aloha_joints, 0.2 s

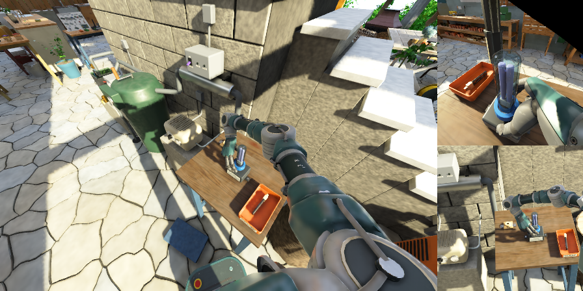R joints 70 26 -95 36 112 -111 -105, 489 -255 79, -46 -33 -82, -60 80 1, 74, tips 15 2 124, 24 91 126, 6 91 126, -10 41 66, -21 39 59. Torso joints 769. Base. Camera 130 -29 688, 62 -21 -75, -32 -95 0
[1.217, 0.457, -1.665, 0.621, 1.961, -1.944, -1.839, 0.77, 0.015, 0.002, 0.124, 0.024, 0.091, 0.126, 0.006, 0.091, 0.126, -0.010, 0.041, 0.066, -0.021, 0.039, 0.059, 0.769, 0.000, 0.000, 0.000]

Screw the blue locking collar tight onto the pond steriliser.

[1.270, 0.433, -1.803, 0.775, 1.861, -1.950, -2.010, 0.76, 0.015, 0.002, 0.124, 0.024, 0.092, 0.126, 0.006, 0.091, 0.126, -0.010, 0.041, 0.066, -0.021, 0.040, 0.059, 0.768, 0.000, 0.000, -0.001]
